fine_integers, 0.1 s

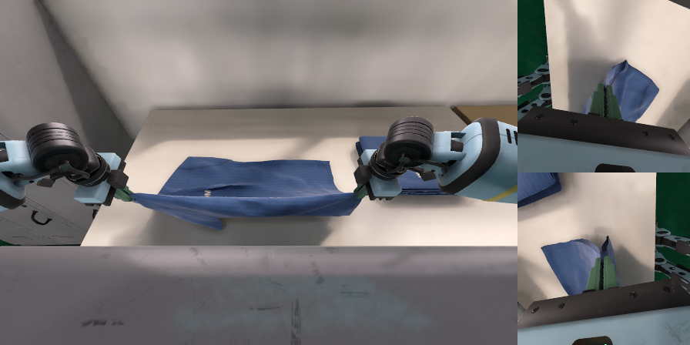R 380 -274 971, 10 0 -99, -99 0 -10, 4. L 368 349 977, 15 0 -99, 99 0 15, 4. Base. Head 0 52. Camera 90 0 1433, 62 0 -79, 0 -100 0
38026,-27384,97089,-21738,21665,-1112,365,36785,34870,97693,21436,21443,1647,361,0,0,0,-5,9076

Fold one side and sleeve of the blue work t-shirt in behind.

37900,-27535,100275,-21624,21698,-1194,236,37636,35157,100650,21620,21646,1269,0,10,9,-2,-12,9078
